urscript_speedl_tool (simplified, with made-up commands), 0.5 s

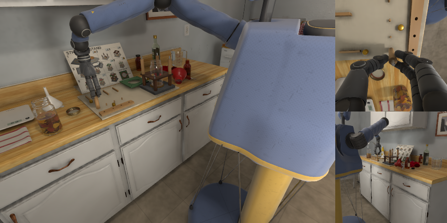R -416 410 885, 3 100 -2, 59 -4 -80, 12, tips 0 -17 177, 15 18 178, -15 16 179. Base. Camera 1426, -1 52 86, 100 2 0

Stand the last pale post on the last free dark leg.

speedl(in_tool([0.017, 0.007, -0.059, 0.00, 0.00, 0.00]), a=5)
rq_move(255)
set_thumb([0.000, 0.031, -0.011])
set_index([0.000, -0.015, -0.007])
set_middle([0.000, -0.022, -0.006])
set_base([0.000, 0.000, 0.000])
